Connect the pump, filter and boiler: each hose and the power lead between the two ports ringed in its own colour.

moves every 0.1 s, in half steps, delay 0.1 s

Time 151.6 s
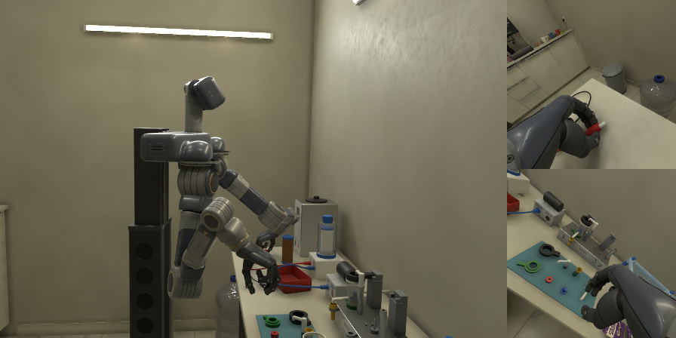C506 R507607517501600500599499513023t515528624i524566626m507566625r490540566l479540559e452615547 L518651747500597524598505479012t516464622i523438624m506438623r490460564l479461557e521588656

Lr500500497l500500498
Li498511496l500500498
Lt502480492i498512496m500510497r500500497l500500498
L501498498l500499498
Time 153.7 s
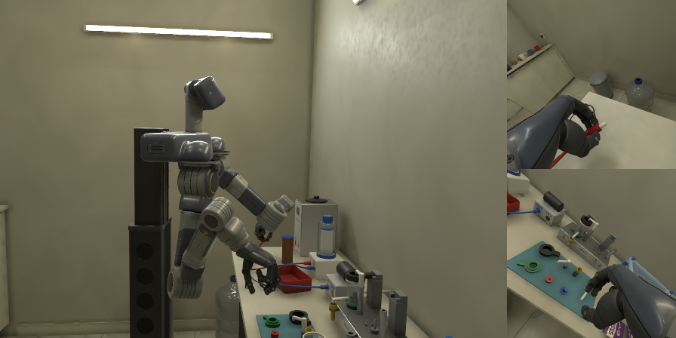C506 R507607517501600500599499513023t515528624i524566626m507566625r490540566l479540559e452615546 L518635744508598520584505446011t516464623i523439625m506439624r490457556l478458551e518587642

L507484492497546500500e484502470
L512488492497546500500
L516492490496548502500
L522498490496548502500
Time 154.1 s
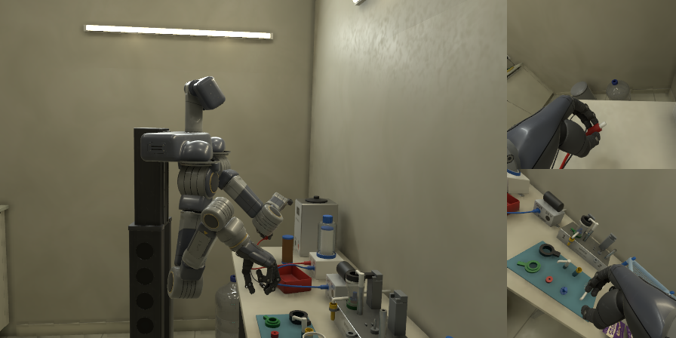C506 R507607517501600500599500513023t515528624i524566626m507566625r490540566l479540559e452615547 L521632742513598515564503423011t516464623i523439625m506439624r490457556l478458551e515588637

L528508489494546500500
L535518496495546503500
L541526501496544505500
L546530505497540503500
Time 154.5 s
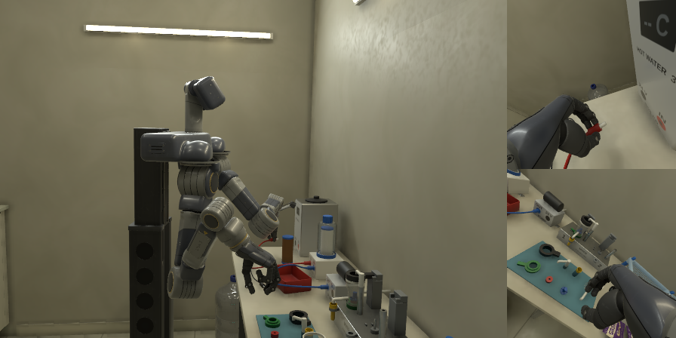C506 R507607517501600500599499513023t515528624i524566626m507566625r490540566l479540559e452615547 L528635740515599507533501406011t516465623i523439625m506439624r490457556l478458551e512591635

L549532508497534503500t501483494i498510496m500509496e501510520
L549528508499522502500t501484495m500508497
L549522505499512502500t501482493i498511496m500509496
L539514504500506500500t501485495i499508497m500506497
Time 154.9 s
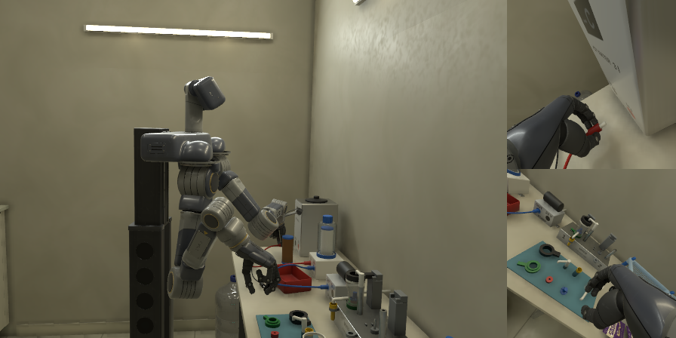C506 R507607517501600500599499513023t515528624i524566626m507566625r490540566l479540559e452615546 L539641742513599502512500401010t516465623i523439625m506440624r490457556l478458551e511593639

L529508504
L520502501
L513500500t500485495
L504500501
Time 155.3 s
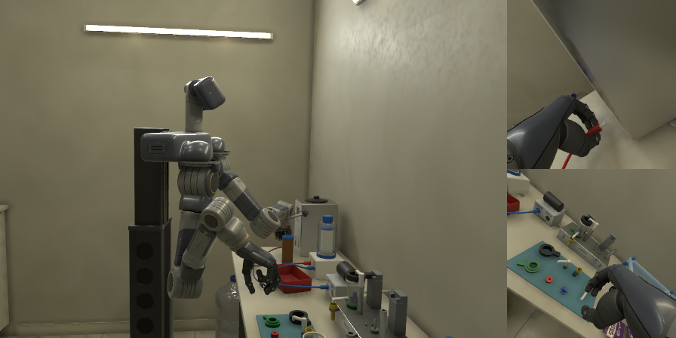C506 R507607517501600500599499513023t515528624i524566626m507566625r490540566l479540559e452615546 L545643742513599502511500401011t516465623i523439625m507440624r490457556l478458551e513592642

hold
L499498502
hold
L500498500500502500500
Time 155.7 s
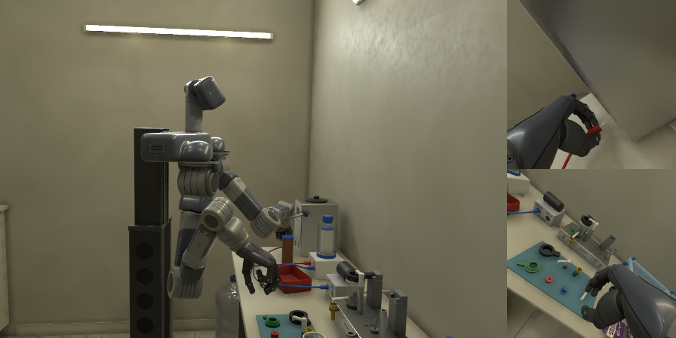C506 R507607517501600500599499513023t515528624i524566626m507566625r490540566l479540559e452615546 L546643743513599502511500401011t516465624i523439625m507440624r490457556l478458551e513592642

L509500502500506503500
L517498504499508504500
L519498503499508504500
L516498503
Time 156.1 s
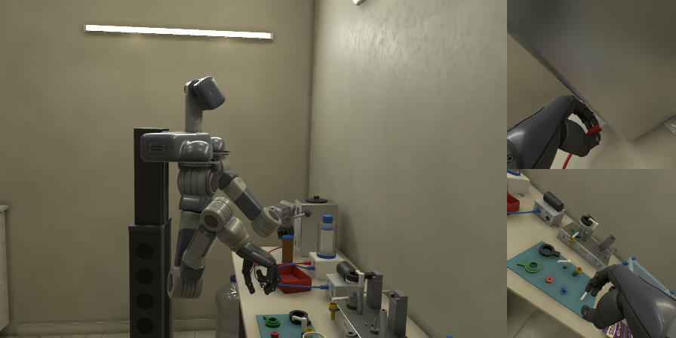C506 R507607517501600500599499513023t515528624i524566626m507566625r490540566l479540559e452615546 L548643743511599501506500400011t516465624i523439625m507440624r490457556l478458551e514592643

L511498502500502500500
L510498501
L509498502
L507500501
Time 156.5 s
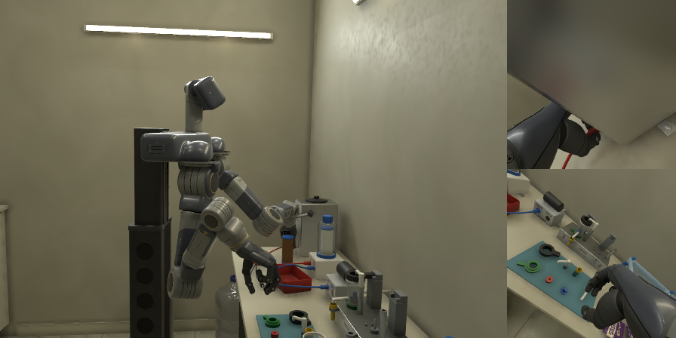C506 R507607517501600500599499513023t515528624i524566626m507566625r490540566l479540559e452615546 L552643743511599500505500400011t516465624i523440624m507440624r490457556l478458551e516591645

hold
L502498501t500483494
Lt501480492i499509497m499508497
Lt501477491i499510497m499509496
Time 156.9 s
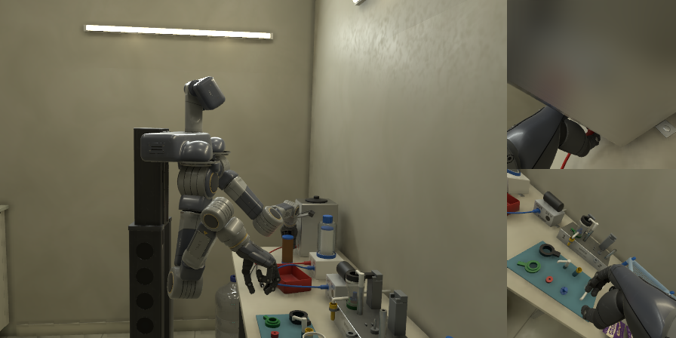C506 R507607517501600500599499513023t515528624i524566626m507566625r490540566l479540559e452615546 L552643744511599501505500400011t515465623i523440624m507440624r490457556l478458551e516591645

L500500500t502476490i499511497m499510496
Lt503472487i499513495m499513494
L501500498t505463479i498519492m499518491
L504500498t506462478i497520491m499519490
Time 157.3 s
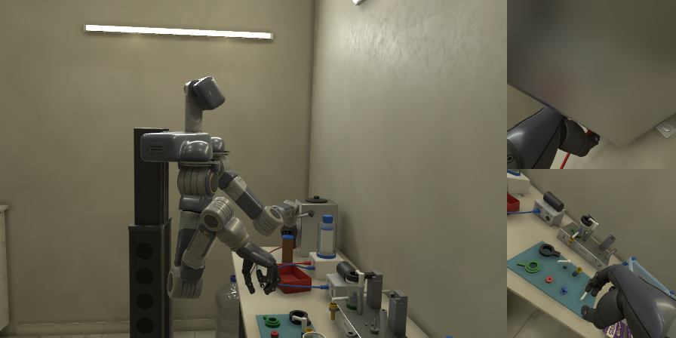C506 R507607517501600500599499513023t515528624i524566626m507566625r490540566l479540559e452615546 L552643744511599501505500400010t515464623i523440625m506439624r490457556l478458551e516591645

L508500499t506460477i496521491m498521489
L515498497
L520498496i497521491
L518498497
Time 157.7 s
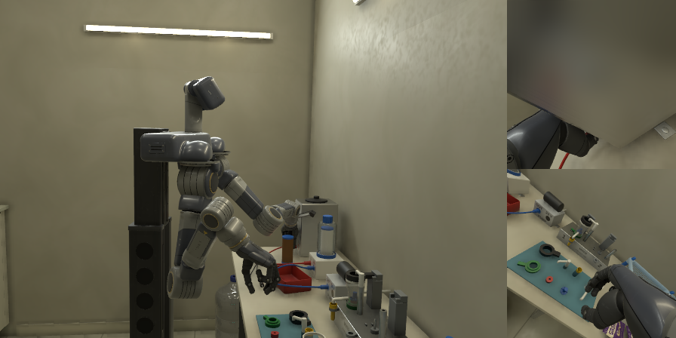C506 R507607517501600500599499513023t515528624i524566626m507566625r490540566l479540559e452615546 L553643744510599501505500400009t512464623i519440625m504440624r490457556l478458551e516591646

hold
Lt509460477i502523490
L508500499
hold
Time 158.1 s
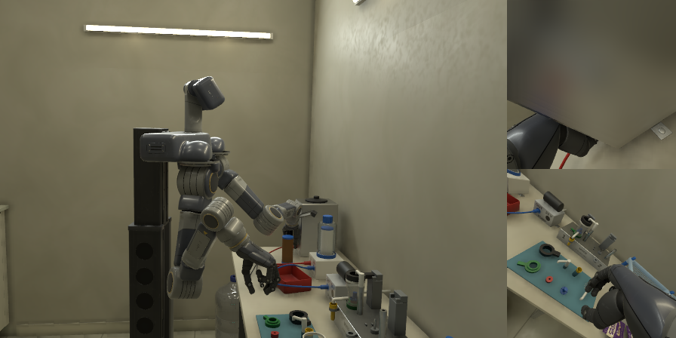C506 R507607517501600500599499513023t515528624i524566626m507566625r490540566l479540559e452615546 L554643744510600501505500400009t513464623i521440625m503441624r490457556l478458551e517590646

hold
Lt508459476i498521490
hold
L513500498
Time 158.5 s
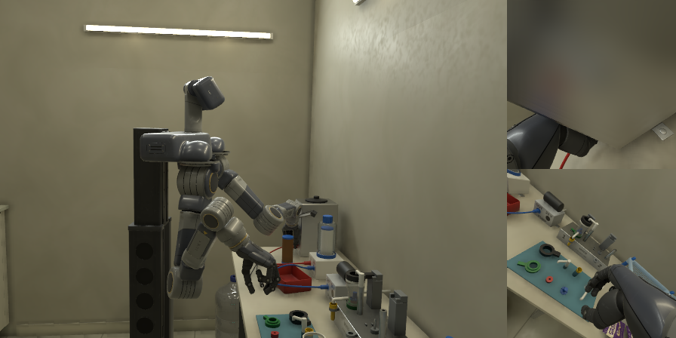C506 R507607517501600500599499514023t515528624i524566626m507566625r490540566l479540559e452615546 L553643744510600501506500400008t514465623i526442625m504441624r490457556l478458551e517590646

L518500497
L521500497i493518492
L524500497
hold
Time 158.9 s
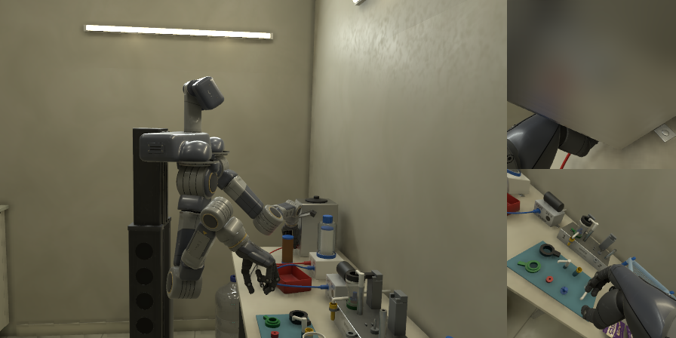C506 R506607517501600500599499513023t515528624i524566626m507566625r490540566l479540559e452615546 L554643744510599501507500400009t513465623i523441625m503441624r490457556l478458551e517590646

Lt510458476i497520491
hold
hold
L514500499t505477491i499511496m501510495
L511500499t499500500i499500500m500501500
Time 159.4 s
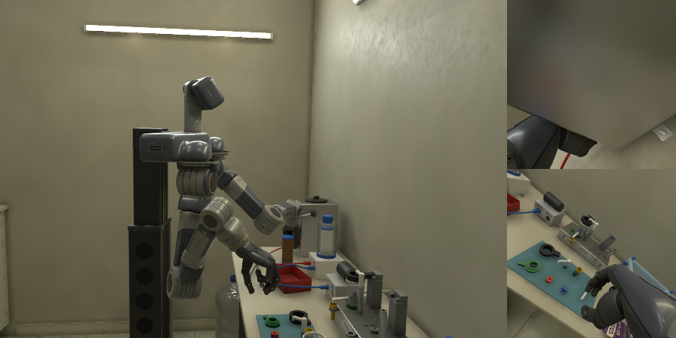C506 R506607517501600500599499513023t515528624i524566626m507566625r490540566l479540559e452615546 L554643744510600501506500400009t512465623i522441625m503441624r490457556l478458551e517590646

L508500499t500501500i500498500m500499500
L504500498t500502500i500497500m500497500
L498500499t501502499i500496500m500496500
L496500499498500499500t502506499i501494500m500494500r500501502l500501501e503494497
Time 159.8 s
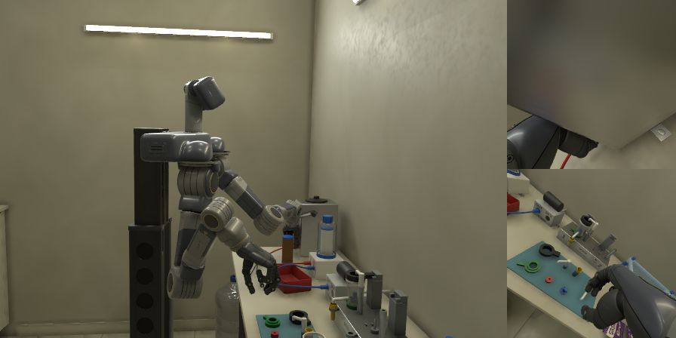C506 R507607517501600500599499513023t515528624i524566626m507566625r490540566l479540559e452615546 L554643744511599501505500400015t511468624i521439625m503438624r490457556l478458551e517590646

L493500499500488494500t503505500i502493501m502496501r500500504l500501503e505492494
L489502498501474493500i502493501r500501504l500501503
L483504498502468491500t502501501i502497501m503500501r500502506l501502506
L483502498502470491500i501502500r500502505
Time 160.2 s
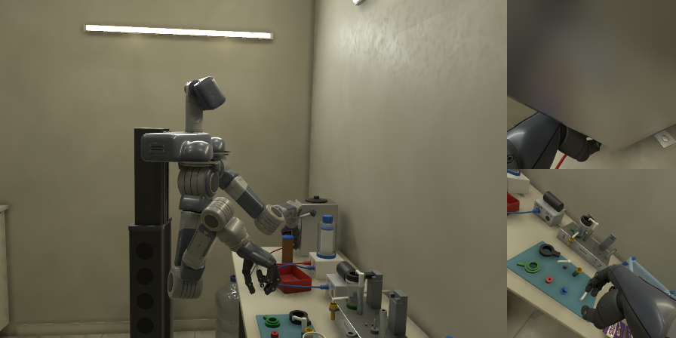C506 R507607517501600500599499513023t515528624i524566626m507566625r490540566l479540559e452615546 L553643743515599503518500402025t514473624i523432625m505434625r490458560l478459554e517589645

L487500500500482494500t501499501m501500500r500500503l500500503
L494500500500494497500r500500502l500500502
L497500500r500500502l500500502
hold
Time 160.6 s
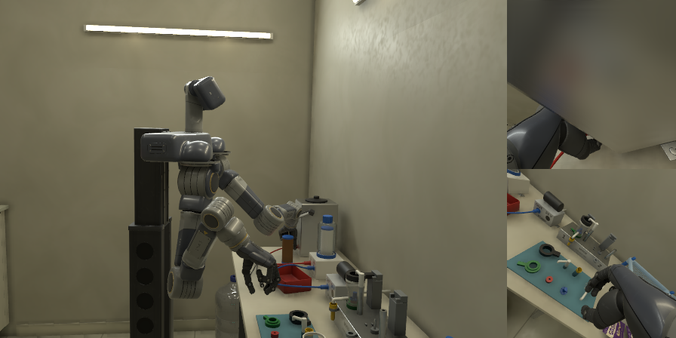C506 R507607517501600500599499513023t515528624i524566626m507566625r490540566l479540559e452615546 L551644743518598505529500404023t515472625i524434625m506434625r490459565l478461559e516590644

Lt500495500i500504500m500504500
Lt500494500i500505500
L497498500500498500500i500505500m500505500
Li500505500m500505500
